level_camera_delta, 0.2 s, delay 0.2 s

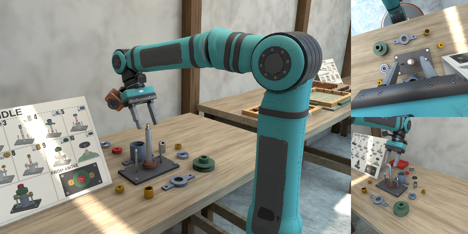R -94 315 911, 32 87 -37, -76 0 -65, 55. Base. Camera 489, 0 31 95, 100 0 0

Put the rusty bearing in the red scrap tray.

R500602498499498499500 B500500500
